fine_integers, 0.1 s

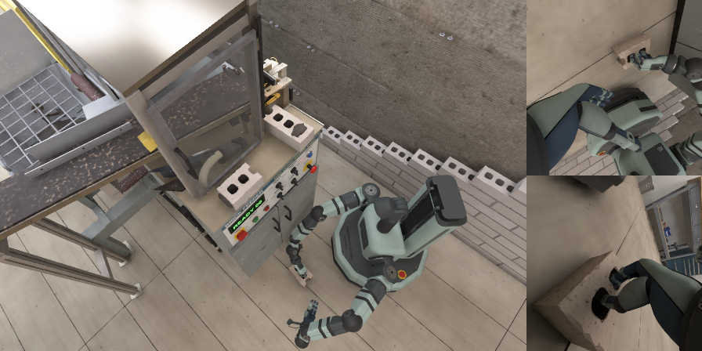R 464 128 64, 15 19 -97, -65 76 5, 17, tips 14 22 104, 17 52 106, 6 52 106, -8 36 47. L 420 318 288, -38 -91 15, 14 11 98, 81, tips 13 10 103, 18 -89 104, 3 -89 105, -11 -90 102. Camera 523 471 2043, 7 -46 -88, -100 1 -9
46414,12791,6377,-10115,27501,1863,1708,1371,2234,10436,1734,5221,10583,614,5182,10562,-831,3565,4726,41951,31822,28756,14141,-2171,-3985,8060,1261,1030,10332,1775,-8901,10427,336,-8950,10526,-1056,-9013,10209

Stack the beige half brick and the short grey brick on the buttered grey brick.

46396,12706,6282,-10113,27518,1842,2149,1371,1934,10436,1634,5521,10583,614,5482,10562,-829,3568,4718,41950,31833,28771,14154,-2183,-4000,8060,1259,1026,10333,1776,-8897,10428,336,-8946,10526,-1057,-9014,10208
